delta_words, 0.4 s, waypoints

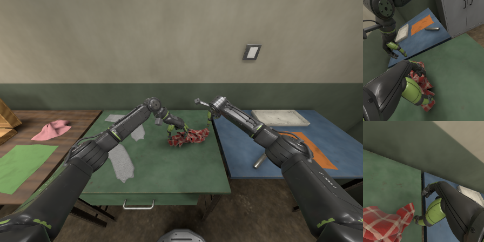R 176 500 572, -8 100 3, 37 1 93, 62, tips 15 8 124, 24 83 126, 6 86 125, -10 40 66, -21 39 60. L -20 493 436, 2 99 -12, -98 0 -21, 62, tips 15 -8 124, 24 -83 126, 6 -86 125, -10 -40 66, -22 -38 60. Base. Head 0 41. Camera 1412, 0 66 75, 100 0 0

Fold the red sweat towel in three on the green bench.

R left 2 down 18 away 7 tipaway 0 close 10t500507500i500494500m501493500r500500500l501500501 L right 10 down 13 away 7 tipaway 1 cw 4 close 30t500484500i500512500m501516500r500500500l500500500 B500500500 E503500
